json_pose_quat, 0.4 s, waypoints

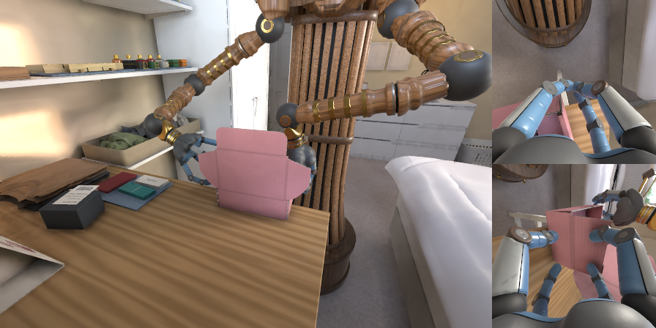R 541 -290 866, -5 85 -53, 69 41 60, 87, tips 0 -54 179, 53 -1 179, 0 53 179, -54 0 179. L 440 12 798, -17 21 -96, -60 75 28, 131, tips 0 10 179, 13 0 181, 0 -140 160, -13 0 181. Base. Camera 1193 98 1235, -84 -35 -42, -38 92 -1
{"right": {"position": [0.541, -0.290, 0.866], "rotation": [0.200, -0.312, -0.817, -0.442], "gripper": 0.087, "thumb": [0.000, -0.054, 0.179], "index": [0.053, -0.001, 0.179], "middle": [0.000, 0.053, 0.179], "ring": [-0.054, 0.000, 0.179]}, "left": {"position": [0.440, 0.012, 0.798], "rotation": [0.047, 0.329, -0.934, -0.131], "gripper": 0.131, "thumb": [0.000, 0.010, 0.179], "index": [0.013, 0.000, 0.181], "middle": [0.000, -0.140, 0.160], "ring": [-0.013, 0.000, 0.181]}, "base": [0.000, 0.000, 0.000]}

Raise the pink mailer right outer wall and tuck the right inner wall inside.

{"right": {"position": [0.539, -0.249, 0.857], "rotation": [0.180, -0.319, -0.839, -0.401], "gripper": 0.088, "thumb": [0.000, -0.054, 0.180], "index": [0.054, 0.000, 0.179]}, "left": {"position": [0.438, 0.016, 0.789], "rotation": [0.063, 0.324, -0.927, -0.181], "gripper": 0.115, "index": [0.010, 0.000, 0.179], "middle": [0.000, -0.129, 0.167], "ring": [-0.010, 0.000, 0.179]}}
